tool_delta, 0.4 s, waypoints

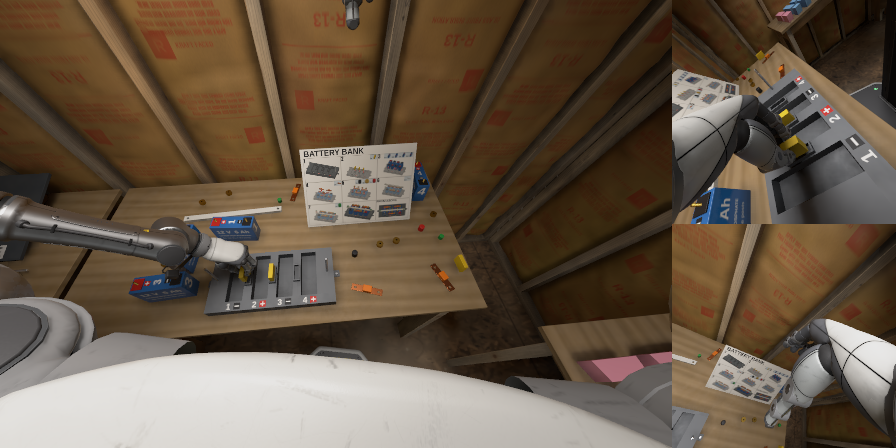R 20 83 433, 0 100 0, 9 0 100, 104, tips 9 -10 133, 25 112 135, 7 113 135, -11 113 131. L -295 669 283, 0 100 0, -100 0 -9, 9, tips 16 -38 134, 26 -62 136, 8 -63 135, -12 -47 60. Base. Head 5 55. Camera 759, 0 82 57, 100 0 0

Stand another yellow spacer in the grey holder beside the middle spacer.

R500499500500500500500 L501500501500500500491t502480493i497510496m499509496r500501500 B500500500 E501500
